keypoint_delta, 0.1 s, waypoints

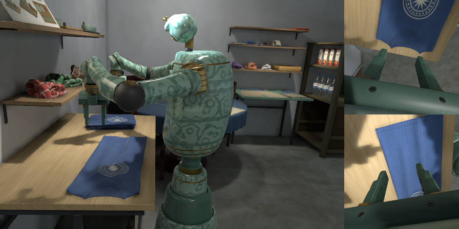R -310 313 1500, 0 100 0, 100 0 5, 53. L -290 313 997, 1 100 0, 100 -1 6, 53. Base. Camera 1397, 1 26 97, 100 -5 0

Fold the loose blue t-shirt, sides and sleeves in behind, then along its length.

R523471486499499498499500498 L520471510500499500500500500 B500500500
